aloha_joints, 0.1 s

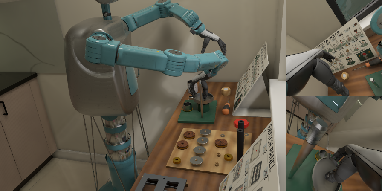R joints 79 0 -90 48 115 -81 -97, 457 30 94, -1 0 -100, -75 66 1, 48, tips 15 16 124, 24 78 125, 7 79 125. L joints 111 40 -106 108 63 -71 80, 543 166 263, 0 0 -100, -100 -8 0, 96, tips 15 12 123, 24 -105 124, 6 -106 125. Torso joints 339. Base. Camera 380 -1303 680, -14 91 -39, 99 10 -12
[1.939, 0.697, -1.843, 1.887, 1.091, -1.240, 1.390, 1.00, 0.015, 0.012, 0.123, 0.024, -0.105, 0.124, 0.006, -0.106, 0.125, 1.378, 0.005, -1.575, 0.830, 2.016, -1.415, -1.696, 0.50, 0.015, 0.016, 0.124, 0.024, 0.078, 0.125, 0.007, 0.079, 0.125, 0.339, 0.000, 0.000, 0.000]

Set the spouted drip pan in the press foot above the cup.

[1.938, 0.697, -1.844, 1.887, 1.090, -1.239, 1.391, 1.00, 0.015, 0.012, 0.123, 0.024, -0.105, 0.124, 0.006, -0.106, 0.125, 1.375, -0.011, -1.577, 0.805, 2.012, -1.429, -1.725, 0.34, 0.015, 0.034, 0.121, 0.023, 0.070, 0.124, 0.006, 0.069, 0.123, 0.339, 0.000, 0.000, 0.000]
